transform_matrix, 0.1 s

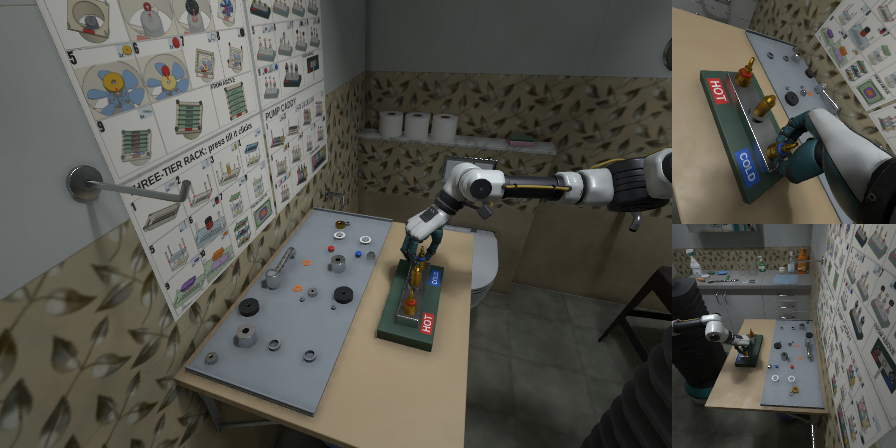R 443 -442 85, 0 -1 -100, 93 37 0, 19, tips 13 31 123, 24 65 125, 6 64 124, -10 40 62, -21 39 56. Base. Camera 582 246 638, 9 -83 -55, -100 -9 -3
matrix: -0.372 0.928 -0.003 0.443 0.928 0.372 -0.005 -0.442 -0.004 -0.005 -1.000 0.085; gripper: 0.019; thumb: 0.013 0.031 0.123; index: 0.024 0.065 0.125; middle: 0.006 0.064 0.124; ring: -0.010 0.040 0.062; little: -0.021 0.039 0.056
base: 0.000 0.000 0.000

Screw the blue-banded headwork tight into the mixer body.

matrix: -0.017 1.000 0.004 0.444 1.000 0.017 -0.001 -0.441 -0.001 0.004 -1.000 0.086; gripper: 0.004; thumb: 0.017 0.049 0.117; index: 0.022 0.057 0.122; middle: 0.005 0.055 0.121; ring: -0.010 0.040 0.059; little: -0.021 0.039 0.054
